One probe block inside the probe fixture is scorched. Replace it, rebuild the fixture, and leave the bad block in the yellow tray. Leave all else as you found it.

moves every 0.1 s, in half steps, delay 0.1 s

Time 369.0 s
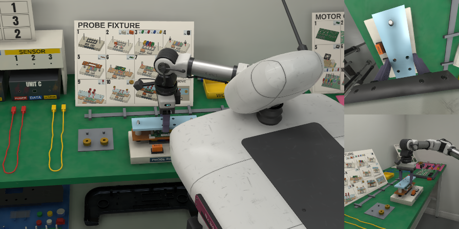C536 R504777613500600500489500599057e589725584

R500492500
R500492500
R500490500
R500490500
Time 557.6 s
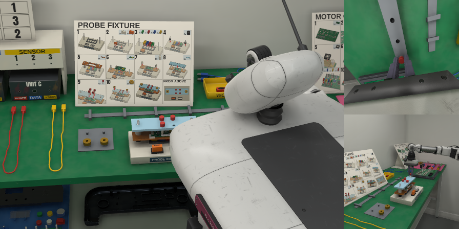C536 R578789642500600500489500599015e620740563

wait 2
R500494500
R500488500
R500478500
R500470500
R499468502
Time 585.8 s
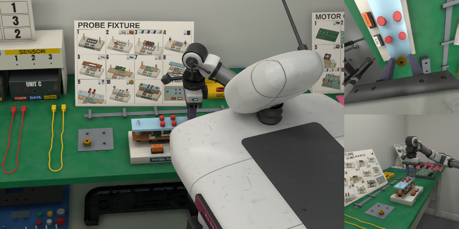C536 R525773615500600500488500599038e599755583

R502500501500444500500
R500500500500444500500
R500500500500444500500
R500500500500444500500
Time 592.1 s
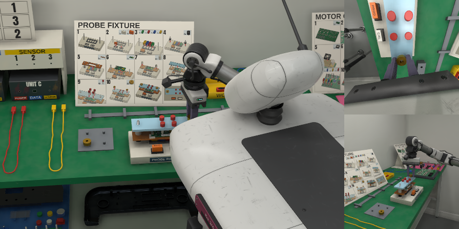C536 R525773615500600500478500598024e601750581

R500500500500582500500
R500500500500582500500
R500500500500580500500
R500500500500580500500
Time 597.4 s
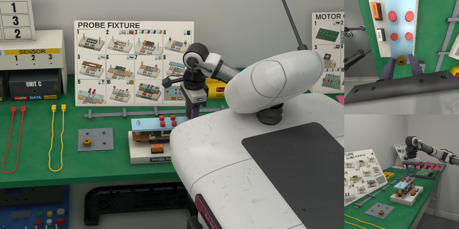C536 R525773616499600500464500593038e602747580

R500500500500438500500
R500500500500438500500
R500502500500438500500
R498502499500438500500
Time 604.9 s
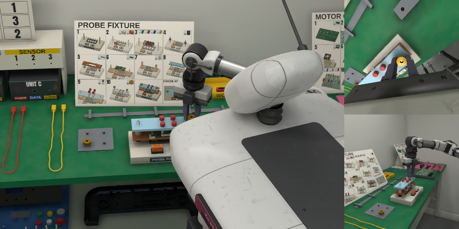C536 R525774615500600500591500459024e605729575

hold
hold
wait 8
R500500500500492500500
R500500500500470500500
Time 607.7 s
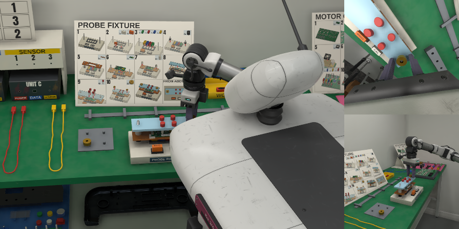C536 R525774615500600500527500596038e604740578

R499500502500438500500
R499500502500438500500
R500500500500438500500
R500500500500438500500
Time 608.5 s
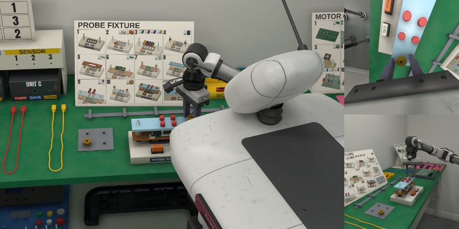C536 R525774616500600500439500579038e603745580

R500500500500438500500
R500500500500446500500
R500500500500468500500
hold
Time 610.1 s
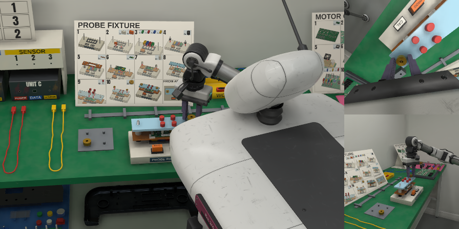C536 R525774616500600500409500541032e602747580

hold
R500500500500500500497
hold
R500500500500500500497
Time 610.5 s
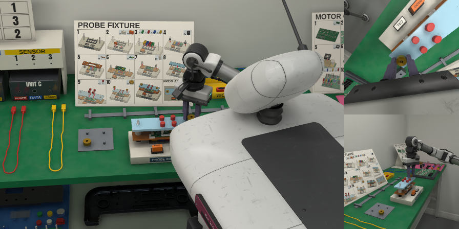C536 R525774616500600500409500541026e602747580

hold
R500500500500500500497
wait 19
R500500500500510500500
R500500500500540500500
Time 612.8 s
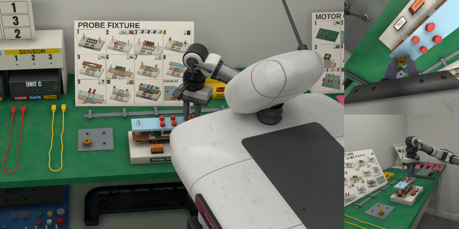C536 R525774615500600500409500541024e602747580

R500500500500568500500
R500500500500578500500
R500500500500580500500
R500500500500580500500
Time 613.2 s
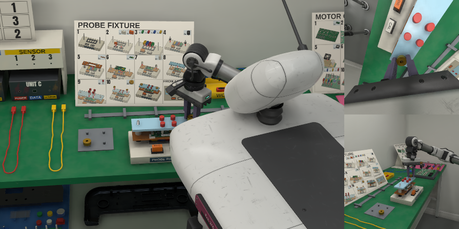C536 R525774615500600500433500574024e603745580

R500500500500580500500
R500500500500582500500
R500500500500582500500
R500500500500580500500
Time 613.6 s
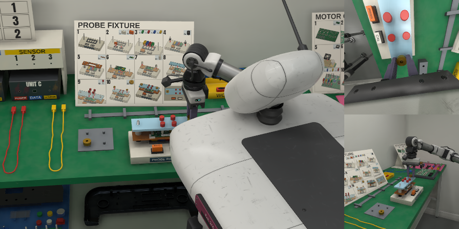C536 R525774615500600500487500599024e604741579

R500500500500580500500
R500500500500580500500
R500500500500580500500
R500500500500580500500
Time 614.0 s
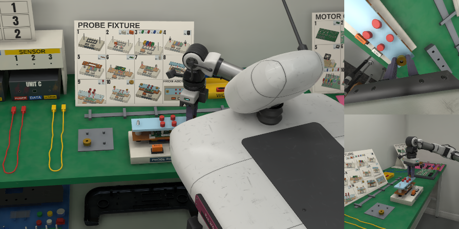C536 R525774615500600500545500589024e605737577

R500500500500580500500
R500500500500580500500
R500500500500582500500
R500500500500582500500
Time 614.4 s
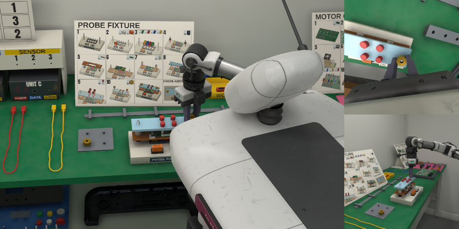C536 R525774615500600500587500549024e605732576

R500500500500580500500
R500500500500580500500
R500500500500580500500
R500500500500570500500
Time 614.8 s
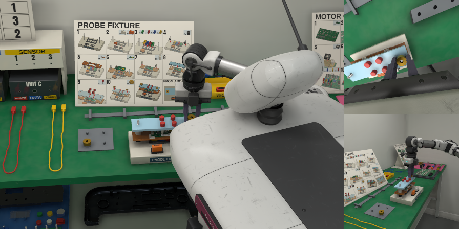C536 R525774615500600500600500491024e605727574

R500500500500540500500
R500500500500514500500
hold
hold
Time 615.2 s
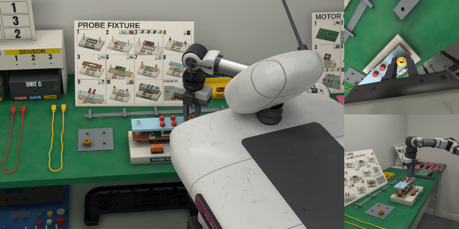C536 R525774615500600500591500459024e605723573

R500500500500500500514
hold
hold
hold
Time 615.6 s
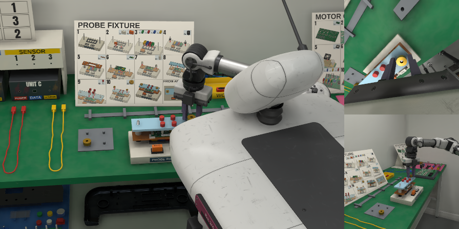C536 R525774615500600500591500458038e605723573

hold
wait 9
R500500500500492500500
R500500500500470500500
R500500500500448500500
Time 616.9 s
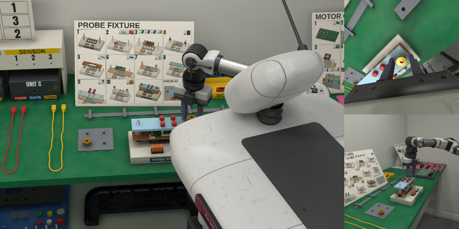C536 R525774615500600501593500463038e605723573

R500500500500438500500
R500500500500438500500
R500500500500438500500
R500500500500438500500
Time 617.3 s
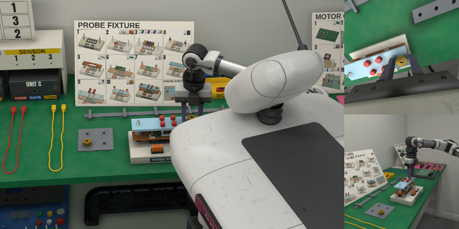C536 R525774615500600500600500507038e605727574

R500500500500438500500
R500500500500438500500
R500500500500438500500
R500500500500438500500
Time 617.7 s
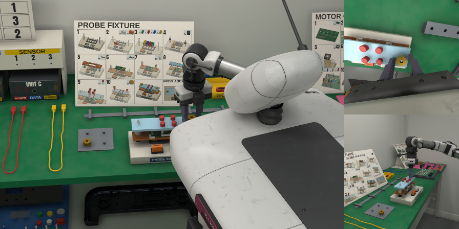C536 R525774615500600500586500551038e605731575

R498500499500438500500
R497500501500438500500
R499500502500438500500
R502500501500438500500
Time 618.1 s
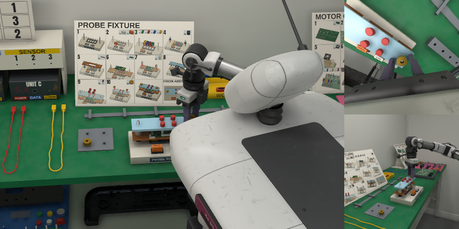C536 R525774615500600500554500584038e605734577

R501500498500438500500
R500500500500436500500
R500500500500436500500
R500500500500438500500
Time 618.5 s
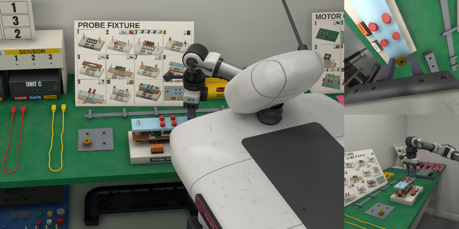C536 R525774615500600500510500600038e604737578

R500500500500438500500
R500502500500438500500
R500502500500438500500
R500500500500438500500
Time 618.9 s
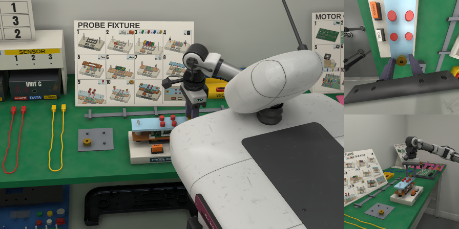C536 R525774615500600500464500593038e604740578

R500498500500438500500
R500500500500438500500
R500500500500438500500
R500500500500438500500
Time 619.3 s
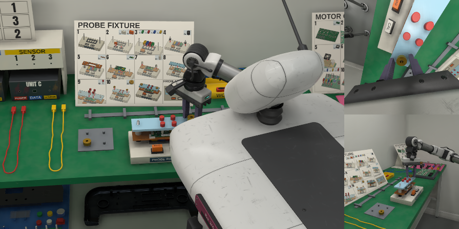C536 R525774615500600500426500567038e604742579

R500500500500446500500
R500500500500468500500
hold
R500500500
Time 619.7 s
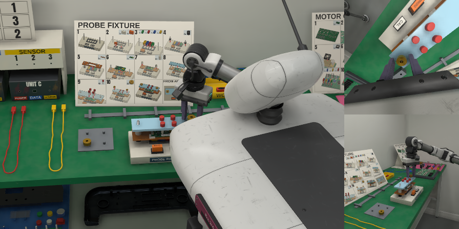C536 R525774616500600500409500541038e603744580

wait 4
R500500500500500500497
hold
hold
hold
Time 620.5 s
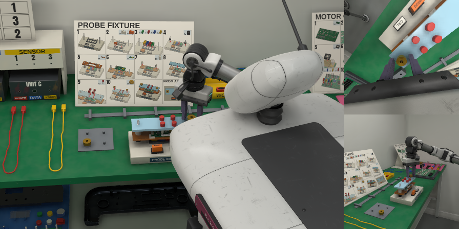C536 R525774616500600500409500541036e603744580

R500500500500500500497
hold
R500500500500500500497
hold
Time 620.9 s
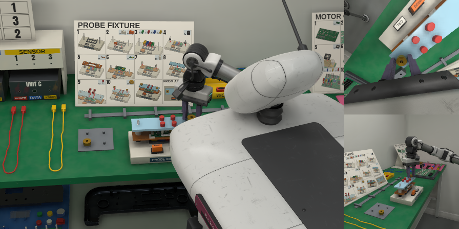C536 R525774616500600500409500541029e603744580

R500500500500500500497
hold
R500500500500500500497
hold
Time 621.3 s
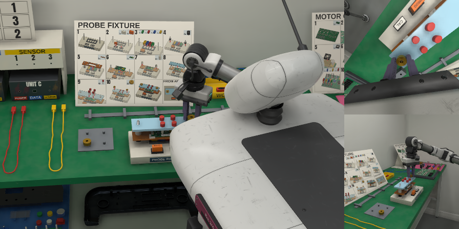C536 R525774615500600500409500541025e603744580

R500500500500500500497
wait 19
R500500500500510500500
R500500500500540500500
R500500500500568500500
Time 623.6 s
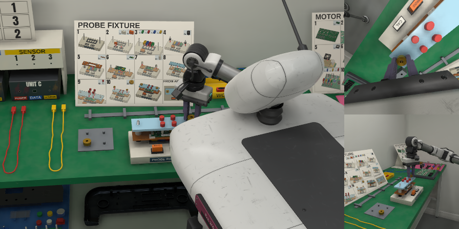C536 R525774615500600500412500547024e603744580

R500500500500578500500
R500500500500580500500
R500500500500580500500
R500500500500580500500
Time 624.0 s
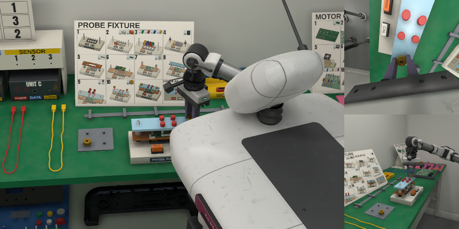C536 R525774615500600500452500588024e604741579

R500500500500582500500
R500500500500582500500
R500500500500580500500
R500500500500580500500
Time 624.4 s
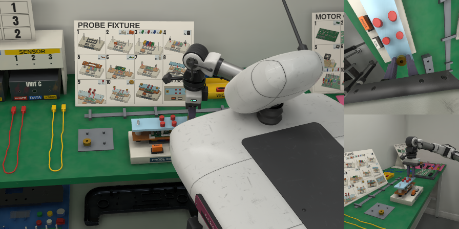C536 R525774615499600500510500600024e605737577

R500500500500580500500
R500500500500580500500
R500500500500580500500
R500500500500580500500
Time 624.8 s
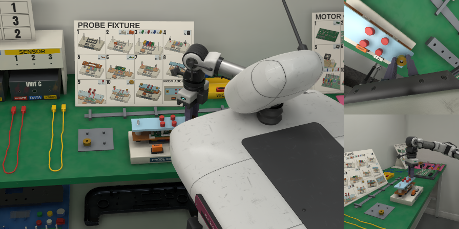C536 R525774615499600500564500577024e605732576

R500500500500580500500
R500500500500582500500
R500500500500582500500
R500500500500580500500
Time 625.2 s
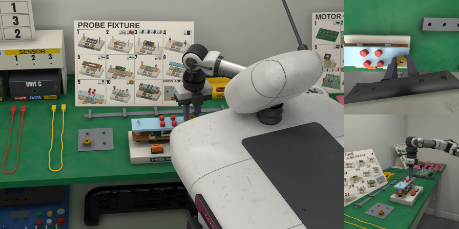C536 R525774615500600501596500527024e605727574

R500500500500580500500
R500500500500580500500
R500500500500570500500
R500500500500540500500
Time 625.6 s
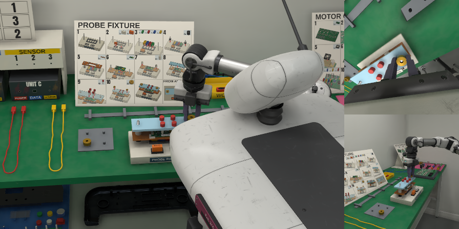C536 R525774615500600501595500469024e604721572

hold
R500500500500502500500
hold
hold
R500500500500500500514
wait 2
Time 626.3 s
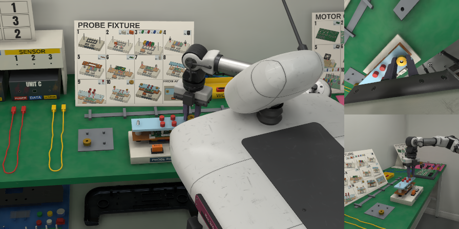C536 R525774615500600501591500458024e604719571

hold
hold
hold
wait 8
R500500500500492500500
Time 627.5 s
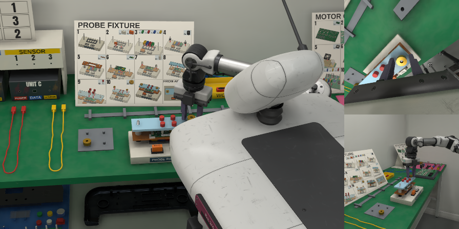C536 R525774615500600501591500458038e604719571

R500500500500470500500
R500500500500448500500
R500500500500438500500
R500500500500438500500
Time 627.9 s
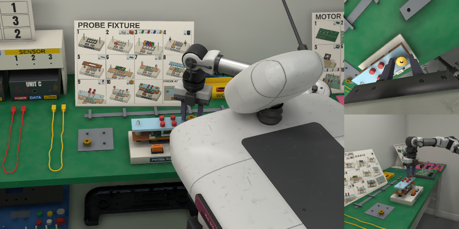C536 R525774615500600501598500478038e605721572

R500500500500438500500
R500500500500438500500
R500500500500438500500
R497500501500438500500
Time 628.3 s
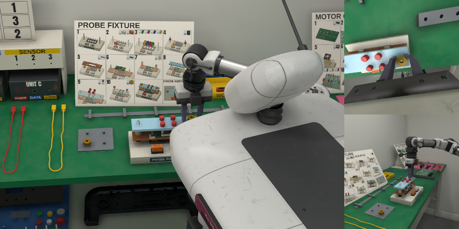C536 R525774615499600500597500524038e605725573

R500500500500438500500
R500500500500438500500
R500500500500438500500
R500500500500438500500
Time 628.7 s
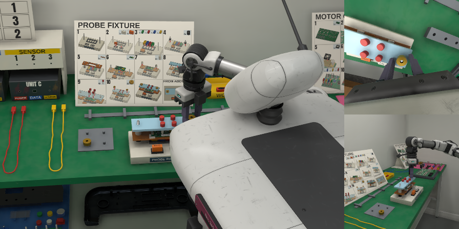C536 R525774615499600500576501565038e605729575

R500500500500438500500
R500502500500438500500
R500500500500438500500
R500500500500438500500
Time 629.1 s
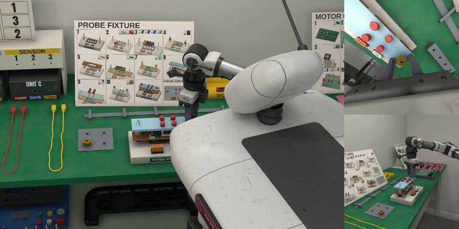C536 R525774615499600500539500592038e605733576

R500500500500438500500
R501500498500436500500
R501500498500436500500
R500500500500438500500
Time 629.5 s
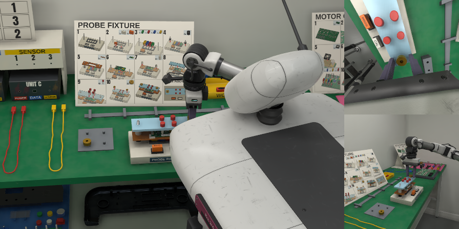C536 R525774615499600500493500600038e605736577

R500500500500438500500
R500500500500438500500
R500500500500438500500
R500500500500438500500
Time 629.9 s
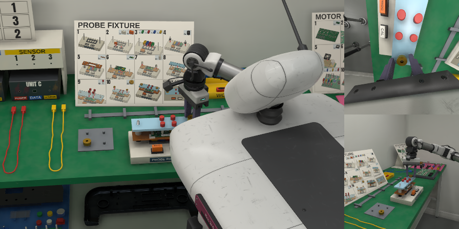C536 R525774615499600499449500586038e604739578

R500500500500438500500
R500500500500438500500
R499500502500446500500
R499500502500468500500
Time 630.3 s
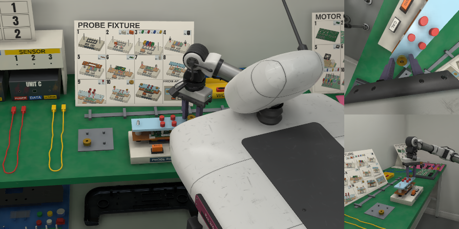C536 R525774615500600499416500554038e604742579

hold
hold
hold
hold
hold
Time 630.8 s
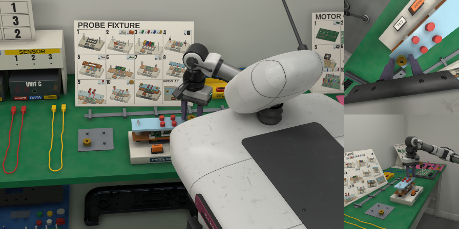C536 R525774616500600499409500541038e604742579

hold
R498500499500500500497
hold
hold
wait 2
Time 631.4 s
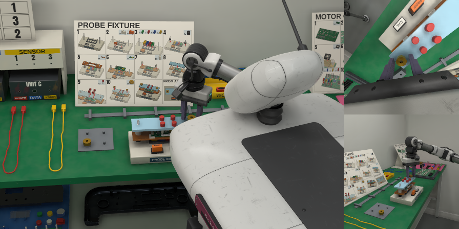C536 R525774615500600499409500541038e603742579

R502500501500500500497
hold
R500502500500500500497
hold
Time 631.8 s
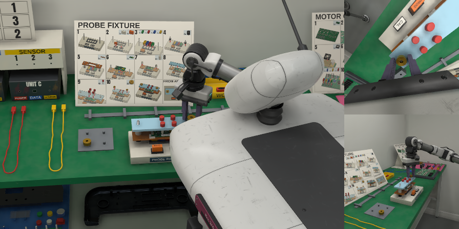C536 R525774616500600499409500541032e604742579

R500500500500500500497
hold
R501500498500500500497
hold
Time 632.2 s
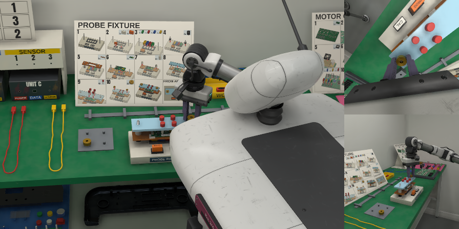C536 R525774615500600499409500541026e604743579

R500500500500500500497
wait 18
R498500499500510500500
R498500499500540500500
R500500500500568500500
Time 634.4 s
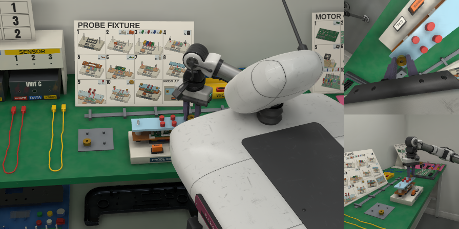C536 R525774615500600499410500544024e604742579

R500500500500580500500
R500500500500580500500
R500500500500580500500
R500500500500580500500
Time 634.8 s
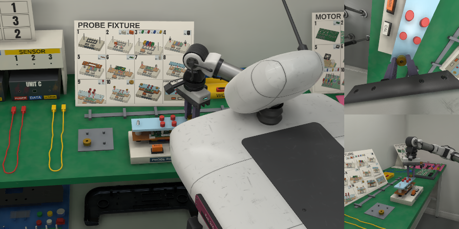C536 R525774615499600499446500584024e604739578

R500500500500580500500
R500500500500580500500
R500500500500580500500
R500500500500580500500
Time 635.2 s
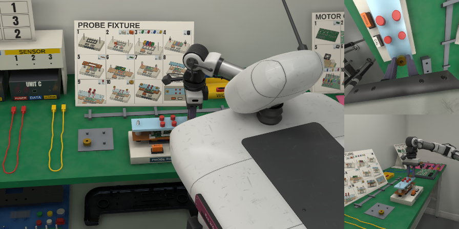C536 R525774615499600500502500600024e605735577

R500500500500582500500
R500500500500582500500
R500500500500580500500
R500500500500580500500
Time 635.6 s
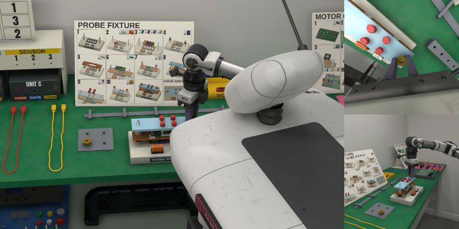C536 R525774615499600500559500581024e605730575

R500500500500580500500
R500500500500580500500
R500500500500580500500
R500500500500580500500
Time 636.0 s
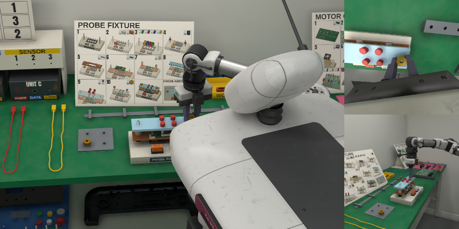C536 R525774615499600501594500534024e605724573

R500500500500580500500
R500500500500580500500
R500500500500572500500
R500500500500542500500
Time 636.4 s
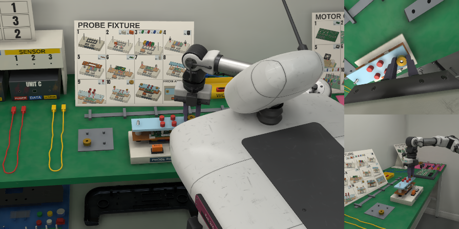C536 R525774615500600501597500476024e604718571

hold
hold
R500500500500500500514e491470488
hold
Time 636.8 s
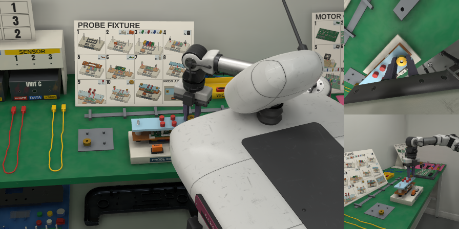C536 R525774615500600501591500458024e604716570

hold
hold
hold
hold
